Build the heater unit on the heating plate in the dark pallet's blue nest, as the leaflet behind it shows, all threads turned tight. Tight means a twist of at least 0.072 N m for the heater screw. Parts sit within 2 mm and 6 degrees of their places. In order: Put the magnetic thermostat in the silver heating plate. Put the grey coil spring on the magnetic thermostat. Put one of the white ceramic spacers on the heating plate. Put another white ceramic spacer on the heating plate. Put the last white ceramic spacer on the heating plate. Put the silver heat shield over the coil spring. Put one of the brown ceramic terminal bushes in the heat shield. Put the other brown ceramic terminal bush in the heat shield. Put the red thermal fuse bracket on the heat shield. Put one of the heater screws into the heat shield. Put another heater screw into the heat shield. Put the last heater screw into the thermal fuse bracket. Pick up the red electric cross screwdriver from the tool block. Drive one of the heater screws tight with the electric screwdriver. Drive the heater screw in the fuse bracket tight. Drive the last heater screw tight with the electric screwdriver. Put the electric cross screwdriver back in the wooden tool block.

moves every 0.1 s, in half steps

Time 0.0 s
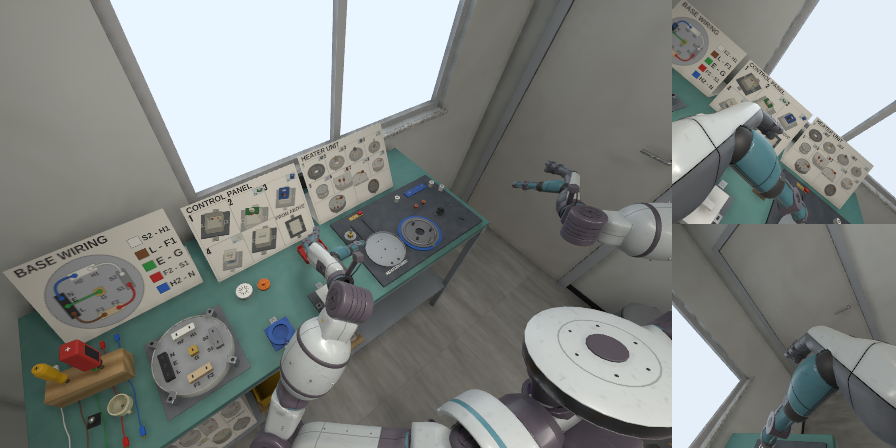C551 R666665437458538582586486550119t521486652i530630654m506630655e772643345 L508683384539539583592487463119t521513652i530370654m506370654e471747267

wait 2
R500496500 L500502500
R500492500e500490498 Le502498494
R500488500e498484496
R500486498e498480496 Le504494488
R500484498e498478496 Le506496488
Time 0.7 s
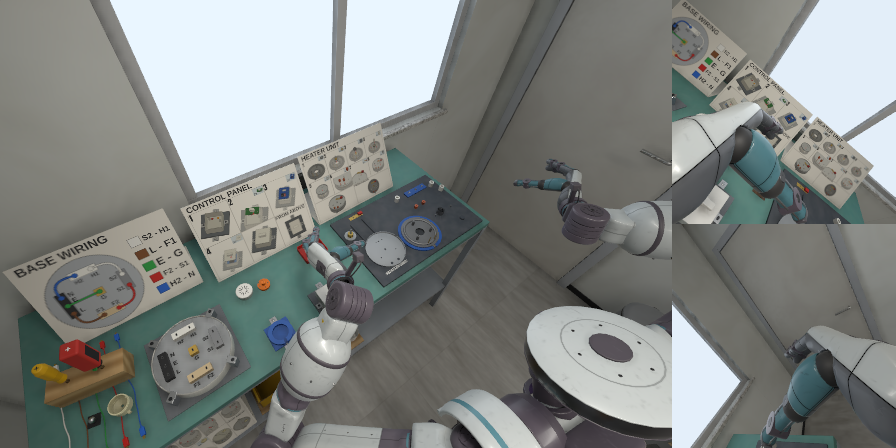C551 R666662437458538582586486550119t521486652i530630654m506630655e771640344 L508683384539539583592487463119t521513652i530370654m506370654e471746265

R500480500e498474496 Le506494486
R500476500e498470496 Le506492484
R500474500e498468494 Le509490480
R500470500e498464494 L500502500e509490480
R502468500e498462494 Le511490478
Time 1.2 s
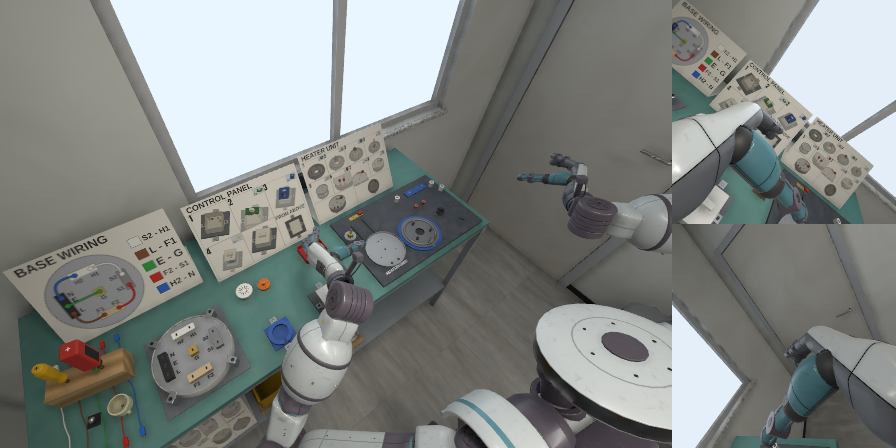C551 R666656437458538582586486550119t521486652i530630654m506630655e771632343 L508683384539539583592487463119t521513652i530370654m506370654e473744261

R500466500e498460494 Le513488476
R500464500e498456494 Le513486476
R500462498e496454494 Le513486476
R500458498e498452492 Le513484474
R500456500e496452494 Le515484474
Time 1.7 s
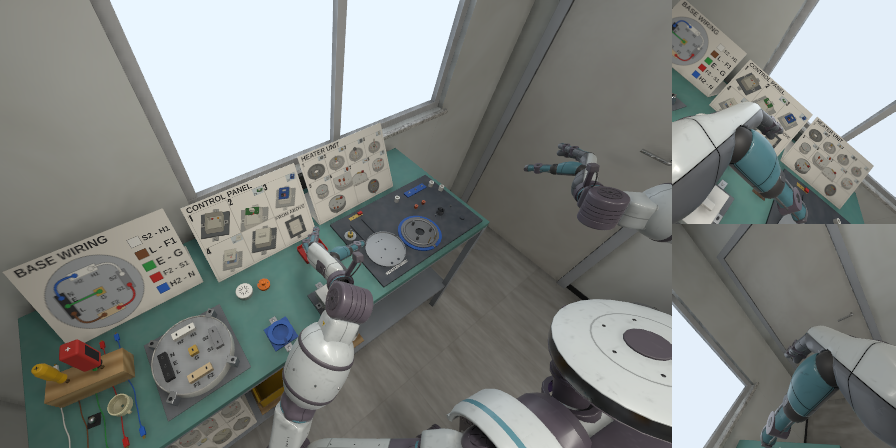C551 R666646436458538582586486550119t521486652i530630654m506630655e770621341 L508683384539539583592487463119t521513652i530370654m506370654e477740255

R500456500e496450494 Le515484474
R500454500e496450492 Le515482474
R500452500e496450492 Le515482474
R500450500e496450492 L500502500e517482476
R500450500e496450492 Le517482476
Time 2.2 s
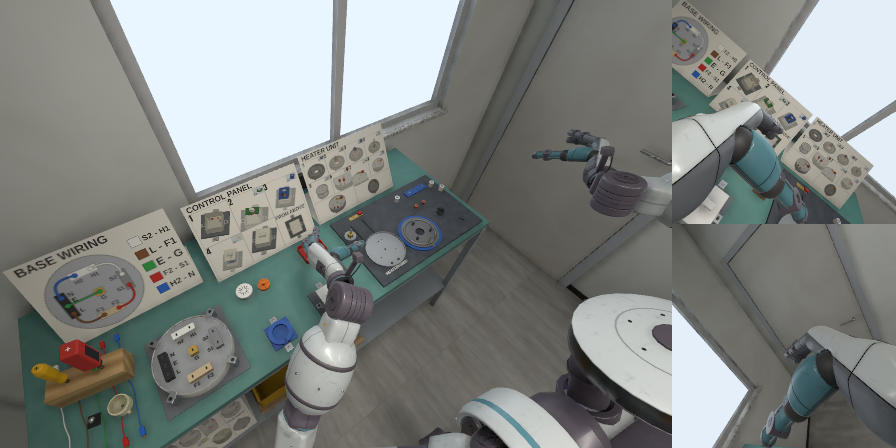C551 R666634436458538582586486550119t521486652i530630654m506630655e770609339 L508683384539539583592487463119t521513652i530370654m506370654e481736248

R500454500502500500500e498450492 Le517482476
R500456498e498450492 Le517480476
R500458498e498450494 Le519480476
R500458500e496448494 Le519478476
R500456500e496446492 L500502500e521478477
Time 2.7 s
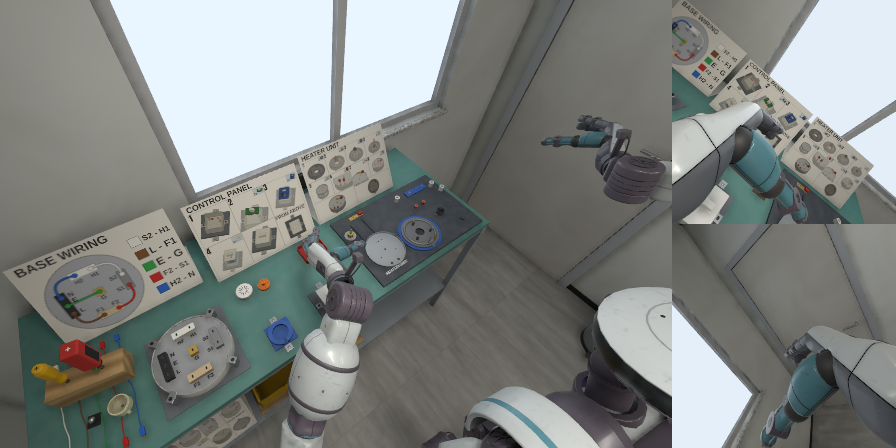C551 R666622436458537583586486550119t521486652i530630654m506630655e769596337 L508683384539539583592487463119t521513652i530370654m506370654e485731242

R502454500e496446492 Le521478477
R502454498e496446492 Le521476477
R500458498e496444492 Le521474477
R500458500e494444492 Le523474477
R500458500e494442492 Le523474477
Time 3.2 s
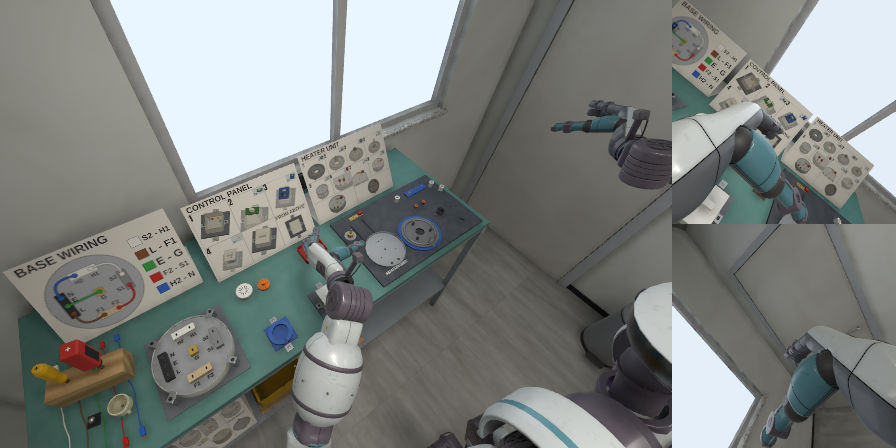C551 R666611436458537583586486550119t521486652i530630654m506630655e768582335 L508683384539539583592487463119t521513652i530370654m506370654e491725236

R500458498e494442492 L500500500e523472477
R500460498e494440492 Le525470479
R500462500e492438492 Le525470477
R500466500e490438492 Le525468479
R500468500e492442492 L500500500e523470481
